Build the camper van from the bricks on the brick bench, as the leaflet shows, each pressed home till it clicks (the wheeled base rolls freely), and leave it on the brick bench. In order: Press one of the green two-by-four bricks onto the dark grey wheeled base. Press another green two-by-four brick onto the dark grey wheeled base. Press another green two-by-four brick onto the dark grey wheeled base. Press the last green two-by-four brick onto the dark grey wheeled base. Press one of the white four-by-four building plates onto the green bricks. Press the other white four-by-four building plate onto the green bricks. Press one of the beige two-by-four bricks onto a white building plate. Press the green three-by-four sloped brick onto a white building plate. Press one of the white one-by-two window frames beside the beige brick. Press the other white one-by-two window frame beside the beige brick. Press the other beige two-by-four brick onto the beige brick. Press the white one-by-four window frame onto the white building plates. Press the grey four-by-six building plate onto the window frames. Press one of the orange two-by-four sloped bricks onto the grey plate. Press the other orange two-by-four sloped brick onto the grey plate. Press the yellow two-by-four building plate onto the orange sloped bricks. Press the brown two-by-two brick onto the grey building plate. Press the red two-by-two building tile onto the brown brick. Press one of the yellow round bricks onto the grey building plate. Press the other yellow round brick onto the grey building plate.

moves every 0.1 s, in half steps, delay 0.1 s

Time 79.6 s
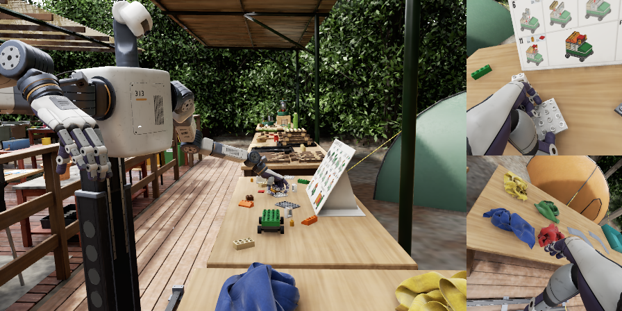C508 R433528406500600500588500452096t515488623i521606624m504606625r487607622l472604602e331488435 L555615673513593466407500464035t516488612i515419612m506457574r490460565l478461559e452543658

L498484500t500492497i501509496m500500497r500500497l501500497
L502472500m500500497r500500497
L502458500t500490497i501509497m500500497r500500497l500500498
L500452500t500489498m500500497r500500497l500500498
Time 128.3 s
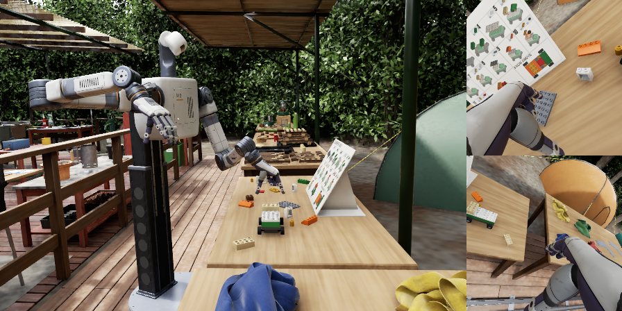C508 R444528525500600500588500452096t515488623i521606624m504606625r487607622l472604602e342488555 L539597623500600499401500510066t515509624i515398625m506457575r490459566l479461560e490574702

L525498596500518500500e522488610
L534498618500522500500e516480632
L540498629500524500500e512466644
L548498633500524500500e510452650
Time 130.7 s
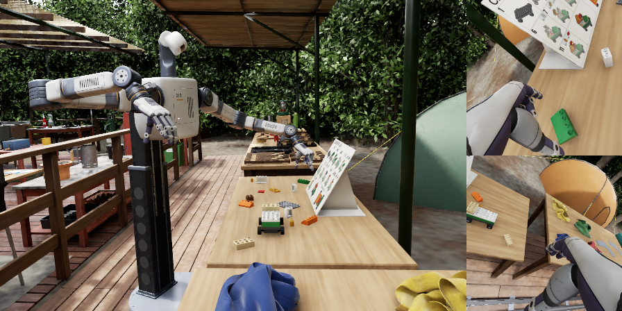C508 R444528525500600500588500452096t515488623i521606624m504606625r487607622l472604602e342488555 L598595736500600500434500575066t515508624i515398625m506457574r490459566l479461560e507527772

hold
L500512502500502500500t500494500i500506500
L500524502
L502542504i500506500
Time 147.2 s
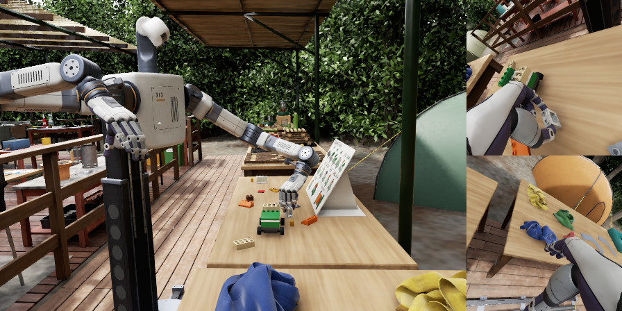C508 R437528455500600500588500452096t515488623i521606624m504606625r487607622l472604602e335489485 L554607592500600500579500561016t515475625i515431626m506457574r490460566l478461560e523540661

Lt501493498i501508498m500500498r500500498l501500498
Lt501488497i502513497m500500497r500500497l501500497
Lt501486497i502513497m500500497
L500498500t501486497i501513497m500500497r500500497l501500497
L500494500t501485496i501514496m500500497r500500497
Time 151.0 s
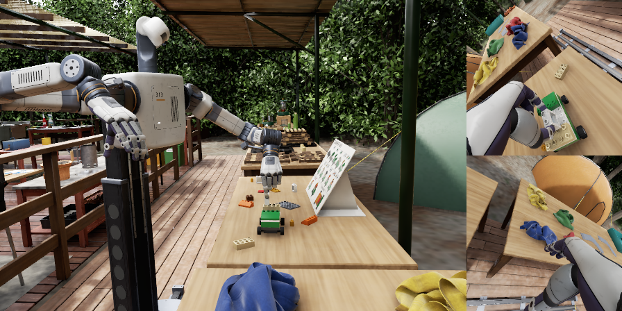C508 R437528455500600500588500452096t515488623i521606624m504606625r487607622l472604602e335489485 L529585564500600500513500599015t514474624i515433625m507455563r490457556l478458551e520539669

L492532498500502500500
L500530506
L502522506
L500516504
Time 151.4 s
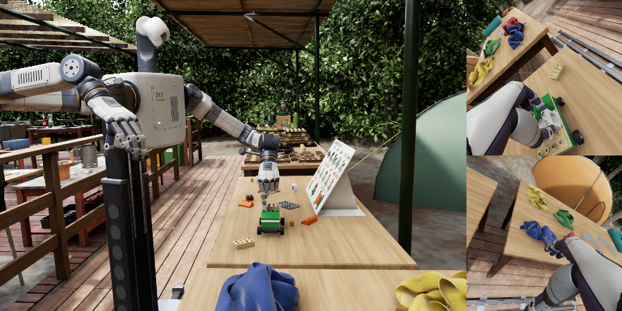C508 R437528455500600500588500452096t515488623i521606624m504606625r487607622l472604602e335489485 L527590564500600500514500599015t514474624i515433625m507455563r490457556l478458551e519541667

L502510504
L500506502
hold
hold
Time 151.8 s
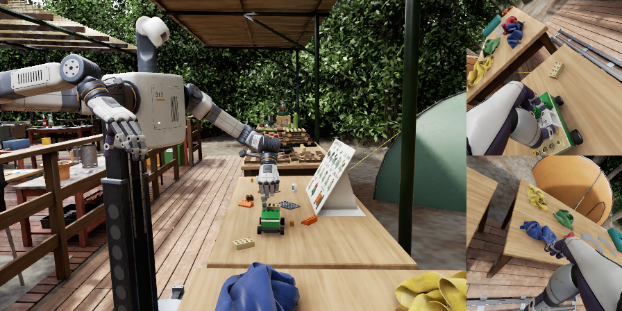C508 R437528455500600500588500452096t515488623i521606624m504606625r487607622l472604602e335489485 L528592564500600500514500599015t514474624i515433625m507455563r490457556l478458551e518542668

hold
L500502500t501484496i503517495
L500504500t501481495i503519494
L500508500t502481495
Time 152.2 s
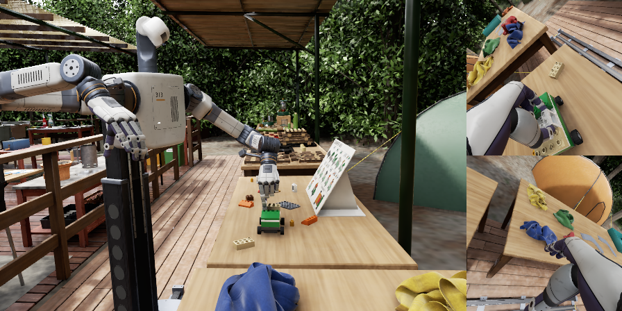C508 R437528455500600500588500452096t515488623i521606624m504606625r487607622l472604602e335489485 L527592564500600500514500599015t514474624i515433625m507455563r490457556l478458551e518542668

L500512500i503519494
L500516500t502480494
L500516502
L500514502
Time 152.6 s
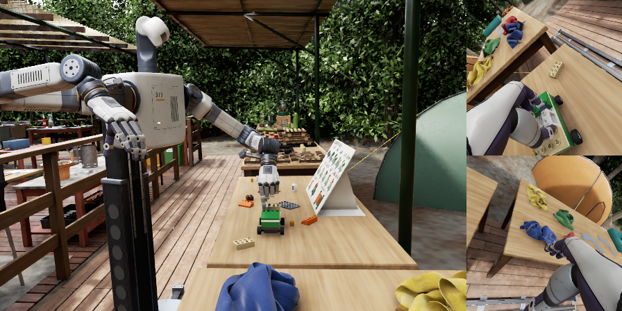C508 R437528455500600500588500452096t515488623i521606624m504606625r487607622l472604602e335489485 L528593564500600499514501599015t515474624i515433625m507455563r490457556l478458551e518542668

hold
hold
hold
hold
L500506504t500490498i501510498
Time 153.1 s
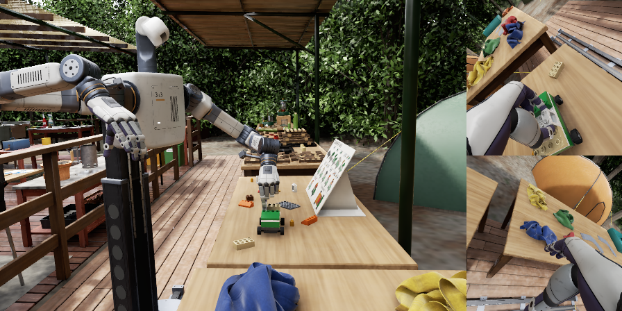C508 R437528455500600500588500452096t515488623i521606624m504606625r487607622l472604602e335489485 L528593564500600499514501599014t515473624i515433625m507455563r490457556l478458551e518542668

L500500504t501500500i500501500
L500498502t500502500i500498500
L500494502t500504500i500496500
L500478504t500510500i500489500m500501503r500501502l500501501
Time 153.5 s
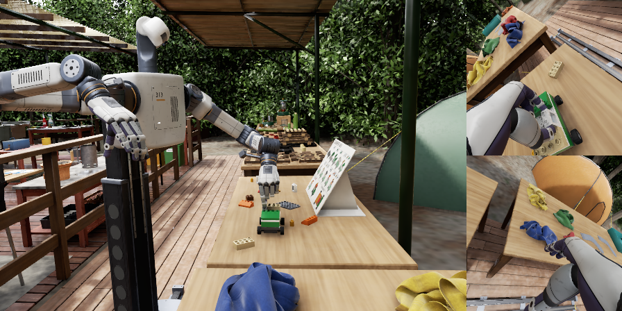C508 R437528455500600500588500452096t515488623i521606624m504606625r487607622l472604602e335489485 L528593564500600500514500599018t515476624i515431625m507455563r490457556l478458551e518542668

L504462512t500518500i500482500m500501506r500500504l501502505
L514456532500496500500t500515500i500486500r500501504l500501503
L525462558500494500500t500509500m500500506r500503504l501502505
L537478591500492500500m500500506r500502504l501501504
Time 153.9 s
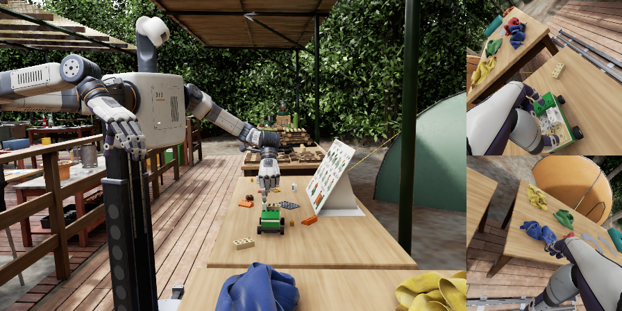C508 R437528455500600500588500452096t515488623i521606624m504606625r487607622l472604602e335489485 L529586568500600500513500599041t515492624i515414626m507456568r490458560l478459555e519539671

L546492615500490500500r500502504
L552504629500488500500r500500502
L554506633500488500500r500500502l500500502
L554508633502488500500
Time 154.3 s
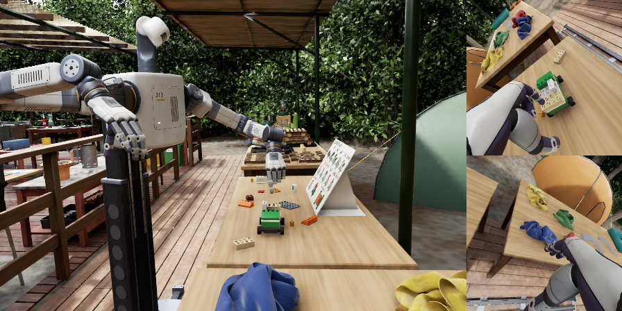C508 R437528455500600500588500452096t515488623i521606624m504606625r487607622l472604602e335489485 L538584590500600499506501600043t515493624i515414626m507456574r490460564l479461558e514530688

L554508633502488502500r500500502
L554508633500488502500
L554508633500488500500
L554508635500488500500
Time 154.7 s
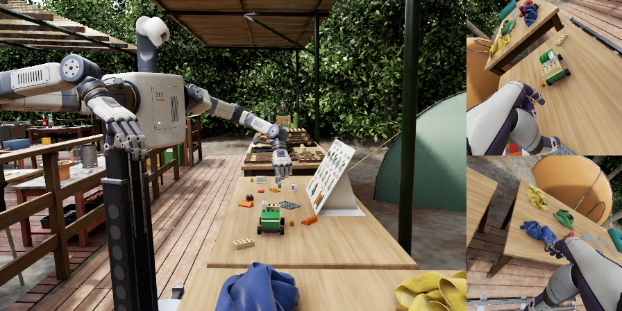C508 R437528455500600500588500452096t515488623i521606624m504606625r487607622l472604602e335489485 L548586616499600499498501600043t515493624i515414626m507456574r490460566l478461560e506516702

L554508633502488500500
L554508633500488500500
L554508631500488500500
L554510633500488500500
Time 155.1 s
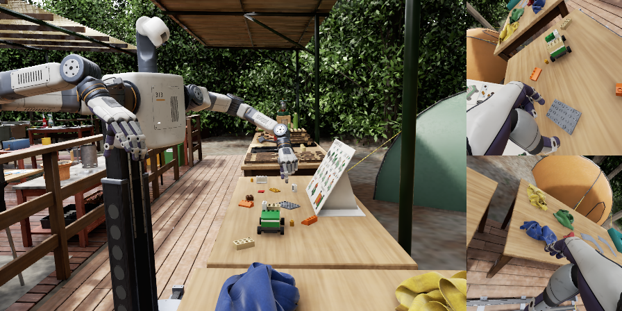C508 R437528455500600500588500452096t515488623i521606624m504606625r487607622l472604602e335489485 L558587642500600500490500599043t515493624i515414626m507456574r490460566l478461560e501504709

L554508633502488500500
L552508633502488500500
L554508633500488500500
L550508625500488500500
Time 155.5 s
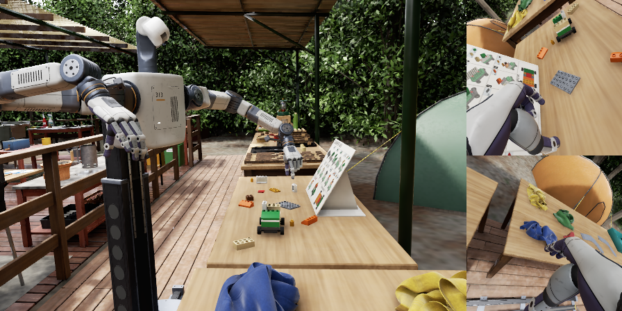C508 R437528455500600500588500452096t515488623i521606624m504606625r487607622l472604602e335489485 L568589668500600500482500598043t515493624i515414626m507456574r490460566l478461560e499500710

L546508613500490500500
L535506588502492500500
L525504560502494500500
L510502532e506510494
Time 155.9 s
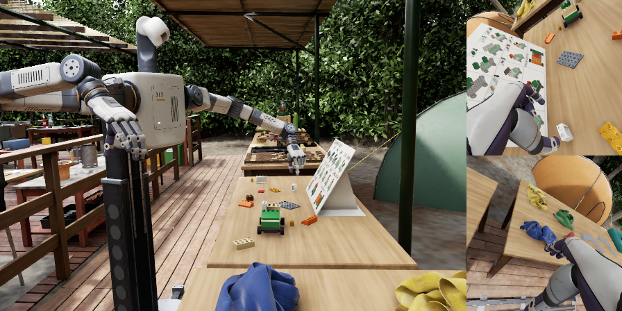C508 R437528455500600500588500452096t515488623i521606624m504606625r487607622l472604602e335489485 L576590688500600499475501597043t515493624i515414626m507456574r490460566l478461560e501507708

L504500512e508498496
hold
hold
hold
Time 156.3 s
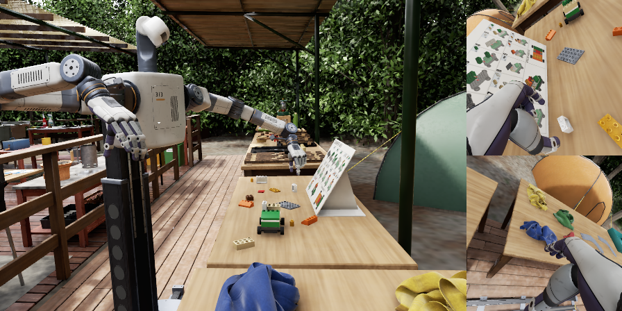C508 R437528455500600500588500452096t515488623i521606624m504606625r487607622l472604602e335488485 L577590690500600500475500597043t515493624i515414626m507456574r490460566l478461560e502508707

L500512500t500490500i500510500
L498526500t501489500i501510500m500500499r500499499l501500499
L498544500500502500500t500496500i500503500m500500501r500499500l501500500
L498554500t500497500i500503500
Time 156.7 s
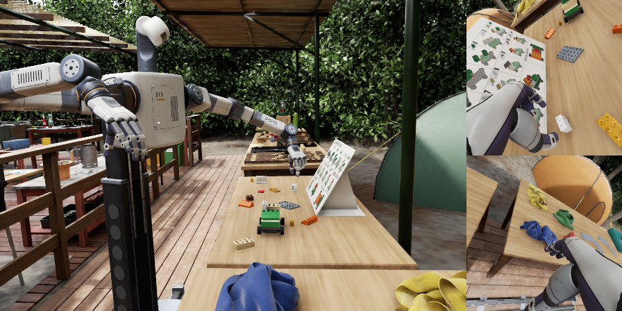C508 R437528455500600500588500452096t515488623i521606624m504606625r487607622l472604602e335488485 L577593690500600500475500597030t515485624i515422626m507456573r490460566l479461560e502509707

L500560500t500495500i500509499m499500500
L500556498t502477495i503526494m500500497r500500498l500500498
L500544498t500494499i500506499m500500499r500501500l500500499
L500530500t500505501i499492501m500500501l500501500
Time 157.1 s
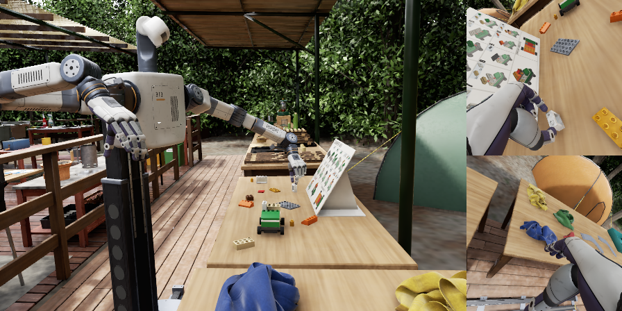C508 R437528455500600500588500452096t515488623i521606624m504606625r487607622l472604602e335488485 L577604690499600500475500597011t516473623i517437623m506456573r490460565l479461559e504517703

L500520500t499511502i498484503r500500501l500500501
Lt499509502i498488502
Lt500503500i500497500
Lt500500499
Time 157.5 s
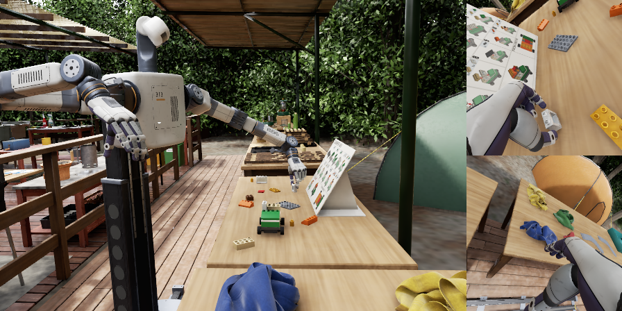C508 R437528455500600500588500452096t515488623i521606624m504606625r487607622l472604602e335488485 L577607690499600500475500597030t515484625i515422626m506456574r490460566l479461560e505521701

Lt500499500i500502500
Lt500499500i500501500
Lt500495500i500505500
Li500506500
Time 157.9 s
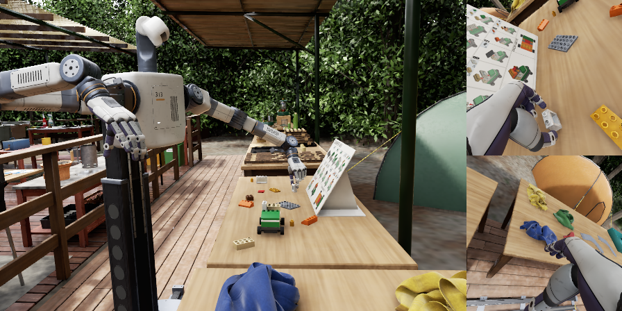C508 R437528455500600500588500452096t515488623i521606624m504606625r487607622l472604602e335488485 L577607690500600500476500597028t515483624i515423626m506456574r490460566l479461560e505521701

Lt500495500
Lt500496500i500505500
Lt500497500i500506500
Lt500496500i500506500
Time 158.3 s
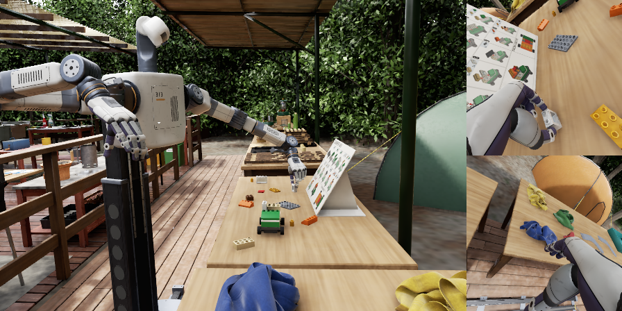C508 R437528455500600500588500452096t515488623i521606624m504606625r487607622l472604602e335488485 L577607690500600500475500597019t515477624i515430626m506456574r490460566l479461560e505521701

Lt500496500i500506500
Lt500498499i500504499
Lt501492498i501509497m500500498r500500498l500500498
Lt501487497i502513496m500500497r500500497
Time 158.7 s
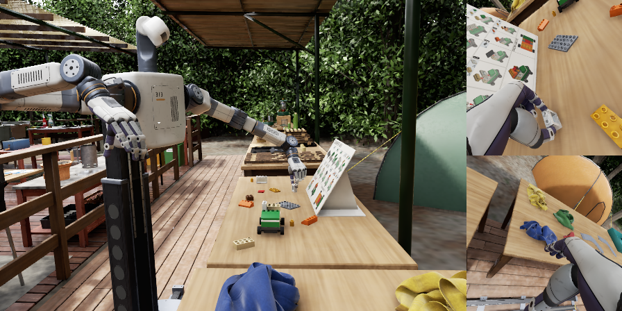C508 R437528455500600500588500452096t515488623i521606624m504606625r487607622l472604602e335488485 L577607690500600500476500597017t515477624i515433626m506456574r490460566l479461560e505521701

L500500500t501485497i502513496m500500497l501500497
L500496500m500500497r500500497
L500490500i502513496m500500497r500500497l501499498
L500484500m500500497l501500498
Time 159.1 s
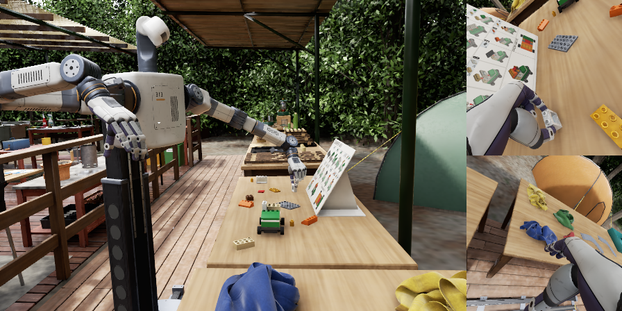C508 R437528455500600500588500452096t515488623i521606624m504606625r487607622l472604602e335488485 L577606690500600500476500597015t515476624i516434625m506456570r490460562l479461557e505521701

L500476500m500500497r500500497l500500498
L500466500
L500454502t501485496m500500497r500499497l500500498
L498452500
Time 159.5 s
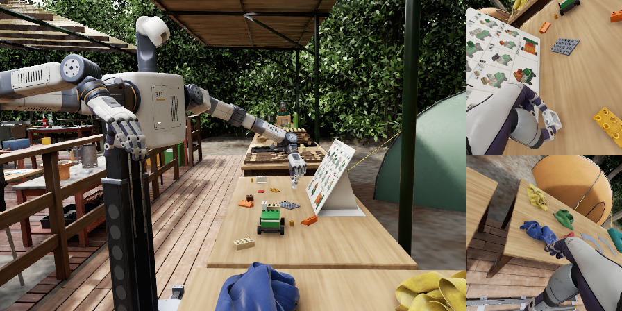C508 R437528455500600500588500452096t515488623i521606624m504606625r487607622l472604602e335488485 L577601690500600500476500597015t515476624i516434625m506456567r490460559l479460554e504517703

L498452500m500500497r500499498l500499498
L500462500
L502474500
L500488500m500499498r499499499l500499499
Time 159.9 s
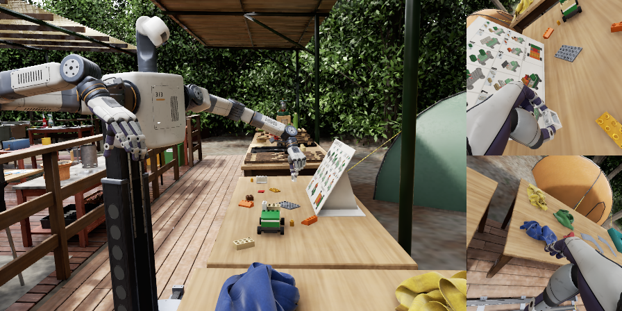C508 R437528455500600500588500452096t515488623i521606624m504606625r487607622l472604602e335488485 L576593690500600500475500597015t515475624i516434625m506456564r490459557l478459552e502510707

hold
hold
Lt502486497r500498499
hold
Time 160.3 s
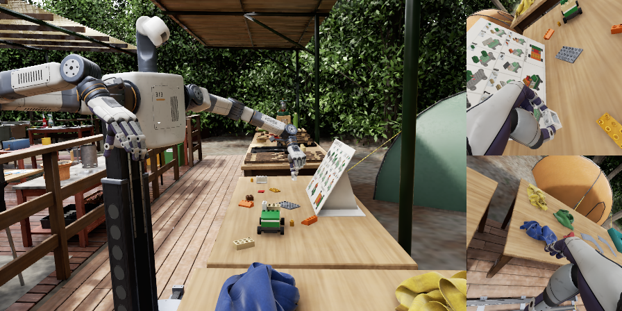C508 R437528455500600500588500452096t515488623i521606624m504606625r487607622l472604602e335488485 L576592690500600500475500597015t515475624i516434625m506455562r490458556l478459551e502509707

L498498488
L494496468500502500500
L485494438500506500500
L477492408500510500500
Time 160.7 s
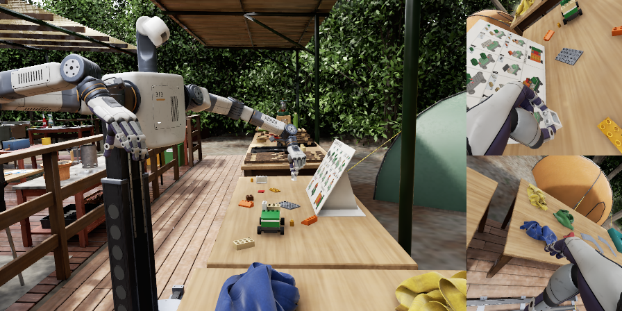C508 R437528455500600500588500452096t515488623i521606624m504606625r487607622l472604602e335488485 L576591687500600500476500597016t515475624i516434625m506455562r490457556l478459551e502508707

L470488382500512500500
L466488368500512500500
L466488362498512498500
L466486360498514498500
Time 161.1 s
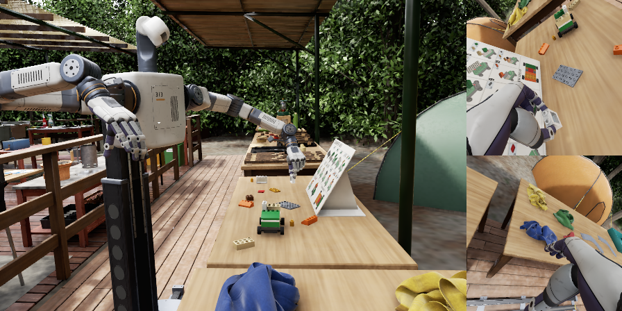C508 R437528455500600500588500452096t515488623i521606624m504606625r487607622l472604602e335488485 L570590664500600501484499599016t515475624i516434625m506455562r490457556l478459551e501505709

L466486360498514500500
L464486360500514500500e524530478
L464488362500512500500e528538472
L466486360498512500500e531546464
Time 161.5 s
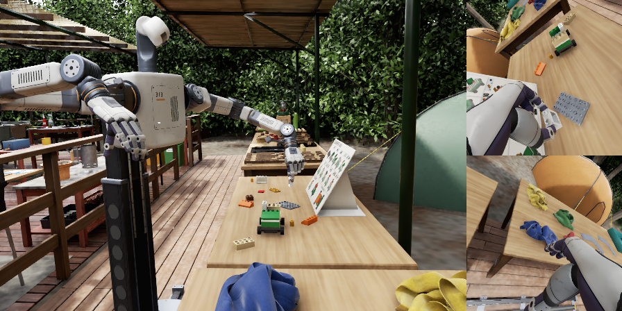C508 R437528455500600500588500452096t515488623i521606624m504606625r487607622l472604602e335488485 L564587637500600500493500600016t515475624i516434625m506455562r490457556l478459551e503509706

L466488362498512500500
L464486360498514500500
L464488362500514500500
L466488360500514500500
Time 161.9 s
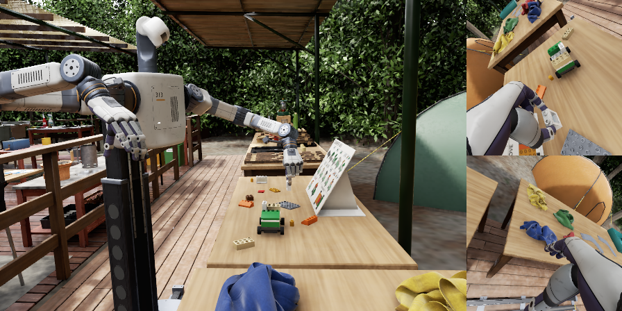C508 R437528455500600500588500452096t515488623i521606624m504606625r487607622l472604602e335489485 L557584611500600500502500600016t515475624i516434625m506455562r490457556l478459551e510518698

L466488360500512500500
L466486360498512500500
L466490370500512500500e541536407
L470494386500512500500
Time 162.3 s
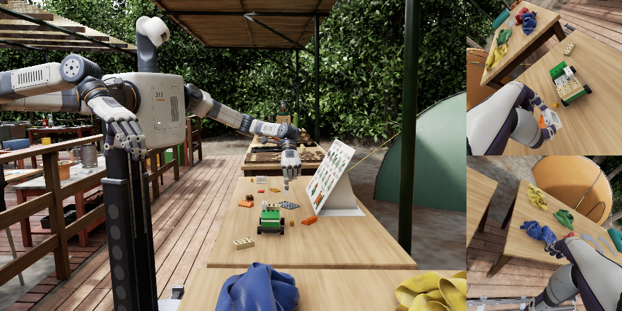C508 R437528455500600500588500452096t515488623i521606624m504606625r487607622l472604602e335489485 L551582584500600499510500599016t515475624i516434625m506455562r490457556l478459551e518529682

L477500410500510500500
L485506444
L494508472
hold
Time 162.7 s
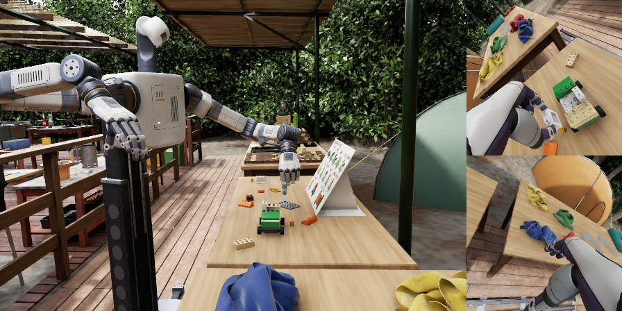C508 R437528455500600500588500452096t515488623i521606624m504606625r487607622l472604602e335488485 L547582568500600500515500599016t515475624i516434625m506455562r490457556l478459551e524534668

hold
hold
L500500500
L498502498
L486506486
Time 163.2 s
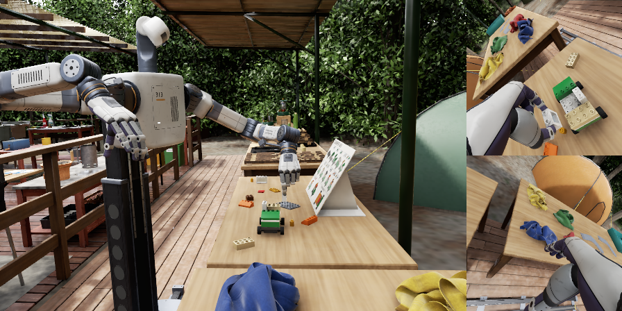C508 R437528455500600500588500452096t515488623i521606624m504606625r487607622l472604602e335488485 L547583568500600500515500599016t515475624i516434625m506455562r490457556l478459551e524534667

L472510476
L462514469
L464518471
L476524482
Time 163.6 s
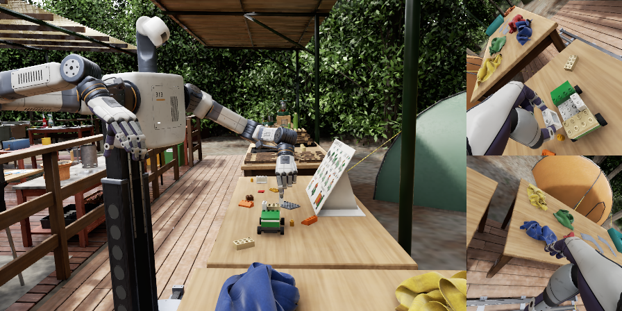C508 R437528455500600500588500452096t515488623i521606624m504606625r487607622l472604602e335488485 L543585564500600500515500599016t515475624i516434625m506455562r490457556l478459551e523536665

L492530496500498500500
L500530504
L502524506
L502514506
